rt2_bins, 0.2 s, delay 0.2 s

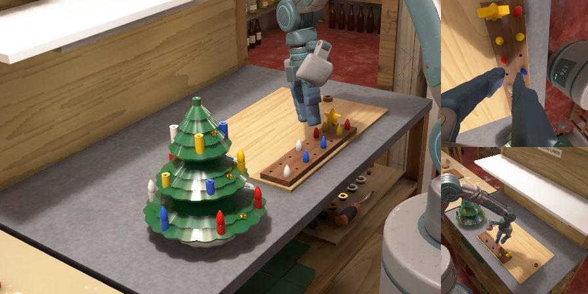R 492 -75 81, -26 6 -96, -94 20 27, 20. Camera -447 891 690, 72 -53 -45, -61 -79 -6

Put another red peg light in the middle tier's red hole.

0 129 127 127 128 128 129 199
